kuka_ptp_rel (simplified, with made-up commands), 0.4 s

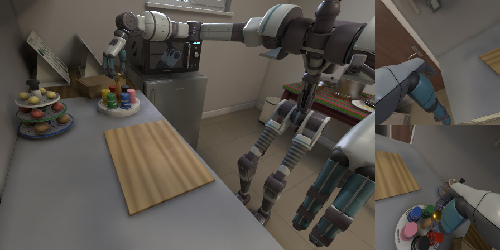R joints 78 77 -47 86 94 -61 -21, 724 -598 1007, -1 0 -100, 91 41 -1, 29, tips 21 31 153, 31 80 155, 6 80 155. L joints 82 60 -42 115 56 -86 42, 722 318 1079, 0 0 -100, -100 0 0, 119, tips 22 14 152, 30 -130 154, 6 -130 154. Torso joints 455. Base. Camera 1030 312 1311, -56 -63 -53, -78 61 10

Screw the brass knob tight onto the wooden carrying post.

R: PTP_REL {A1 -0.20, A2 1.31, A3 -1.41, A4 9.12, A5 -25.34, A6 -2.19, A7 45.23}
R: GRIP(13.8)
L: PTP_REL {A1 -0.03, A2 0.07, A3 0.04, A4 0.05, A5 0.04, A6 0.04, A7 0.00}
